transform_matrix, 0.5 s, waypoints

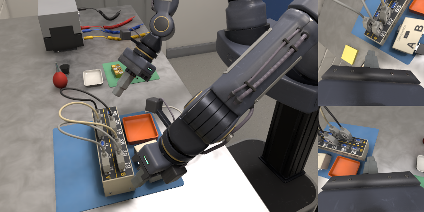R 600 -51 77, 71 11 -69, 15 -99 0, 0. L 677 277 83, 45 -34 -82, -89 -26 -38, 0. Camera 820 668 585, -35 -72 -60, -89 45 -1
right matrix: 0.687 0.147 0.711 0.600 0.101 -0.989 0.107 -0.051 0.719 -0.002 -0.695 0.077; gripper: 0.000
left matrix: 0.080 -0.889 0.452 0.677 -0.904 -0.255 -0.342 0.277 0.419 -0.381 -0.824 0.083; gripper: 0.000

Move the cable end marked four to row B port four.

right matrix: 0.687 0.147 0.712 0.635 0.102 -0.989 0.106 -0.032 0.719 0.000 -0.695 0.046
left matrix: 0.077 -0.887 0.455 0.695 -0.903 -0.256 -0.346 0.247 0.423 -0.384 -0.820 0.047
